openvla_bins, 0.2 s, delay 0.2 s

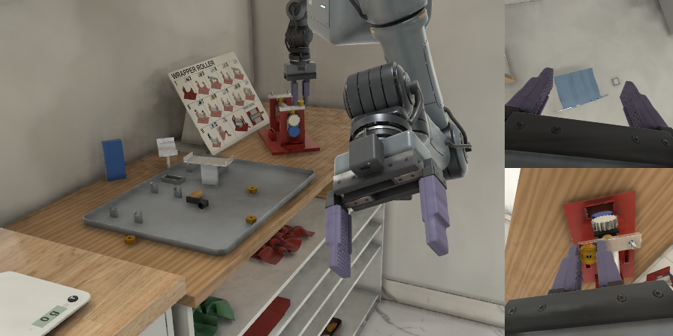R 155 -218 1931, 4 93 35, -98 10 -16, 24. L 132 82 591, -9 80 -59, 79 -30 -53, 94. Base. Camera 1499, -4 -93 -35

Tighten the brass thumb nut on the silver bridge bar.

128 128 128 128 128 128 106 128 128 128 128 128 128 255 128 128 128
